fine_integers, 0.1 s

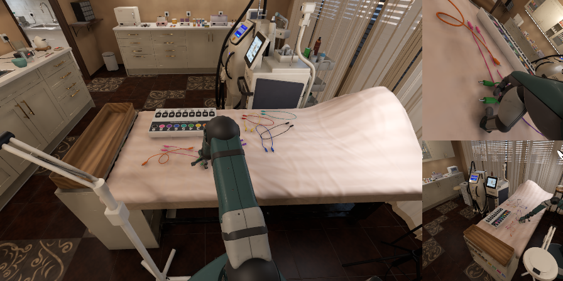R 659 -219 -4, -1 -9 -100, 97 -25 1, 19, tips 17 23 106, 17 71 107, 6 43 74. Base. Head -31 41. Camera 12 129 809, 65 -39 -65, -52 -85 0
65900,-21882,-379,24329,18881,-1002,1868,1668,2334,10611,1682,7059,10736,621,4345,7429,0,0,0,-5485,7127

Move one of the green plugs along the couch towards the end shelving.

65867,-21857,-496,24330,18899,-1042,1190,1768,2834,10611,1782,6558,10737,610,4381,7436,-5,0,2,-5474,7129
